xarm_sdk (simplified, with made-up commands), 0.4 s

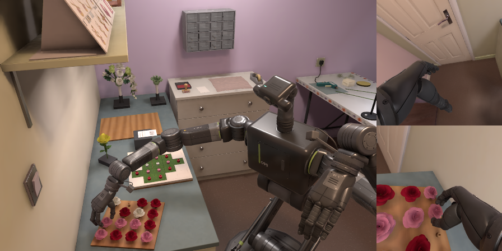R 713 -393 48, 3 0 -100, 100 6 3, 40, tips 15 17 125, 23 70 126, 7 74 126, -10 40 66, -21 39 59. L 453 330 420, 0 0 -100, -100 0 0, 96, tips 15 12 123, 21 -106 124, 4 -106 125, -13 -107 122, -28 -104 102. Base. Camera 1027 518 973, -58 -66 -48, -75 67 -3
right.set_servo_cartesian([713.4, -392.6, 47.6, 178.1, 0.3, 93.2])
right.set_gripper_position(352)
right.move_thumb(14.8, 17.5, 124.8)
right.move_index(23.4, 70.4, 125.9)
right.move_middle(6.6, 73.9, 125.8)
right.move_ring(-9.9, 40.2, 65.7)
right.move_little(-21.2, 38.8, 59.2)
left.set_servo_cartesian([453.5, 330.1, 420.0, -180.0, 0.0, -89.9])
left.set_gripper_position(850)
left.move_thumb(15.0, 12.0, 123.1)
left.move_index(21.1, -105.7, 124.2)
left.move_middle(4.0, -106.2, 125.3)
left.move_ring(-12.5, -106.9, 121.5)
left.move_little(-28.1, -104.4, 102.2)
base.move(0.0, 0.0, 0.0)

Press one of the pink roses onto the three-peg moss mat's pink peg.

right.set_servo_cartesian([713.3, -392.6, 46.9, 178.2, 0.2, 93.2])
right.set_gripper_position(198)
right.move_thumb(15.7, 27.5, 123.2)
right.move_index(23.4, 68.4, 124.9)
right.move_middle(6.6, 68.9, 124.7)
right.move_ring(-9.9, 40.2, 62.7)
right.move_little(-20.7, 38.8, 56.1)
left.set_servo_cartesian([453.7, 330.0, 419.8, -180.0, 0.0, -89.9])
